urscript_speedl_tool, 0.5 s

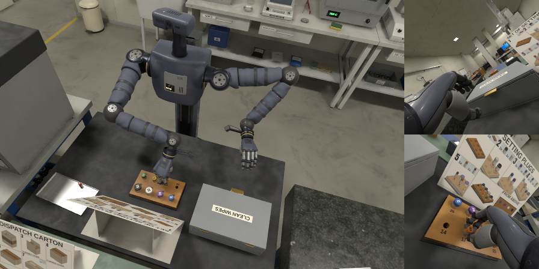R -109 1150 638, -2 100 -5, -45 -5 -89, 4, tips 14 38 124, 29 58 125, 6 55 124, -10 43 56, -22 42 51. L 265 1047 674, -4 69 -72, 4 72 69, 50, tips 15 -15 124, 21 -79 126, 4 -79 125, -12 -80 122, -27 -82 110. Base. Camera 2005, 5 77 63, 100 -6 0

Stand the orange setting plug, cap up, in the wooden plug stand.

speedl(in_tool([-0.001, 0.001, -0.002, 0.00, 0.00, 0.00]), a=5) # right
rq_move(255) # right
set_thumb([0.002, -0.001, 0.003]) # right
set_index([0.000, 0.000, 0.000]) # right
set_middle([-0.001, 0.003, 0.002]) # right
set_ring([0.000, 0.000, 0.000]) # right
set_little([0.000, 0.000, 0.000]) # right
speedl(in_tool([0.000, 0.000, 0.000, 0.00, 0.00, 0.00]), a=5) # left
rq_move(124) # left
set_thumb([0.000, 0.000, 0.000]) # left
set_index([0.000, 0.000, 0.000]) # left
set_middle([0.000, 0.000, 0.000]) # left
set_ring([0.000, 0.000, 0.000]) # left
set_little([0.000, 0.000, 0.000]) # left
set_base([0.000, 0.000, 0.000])
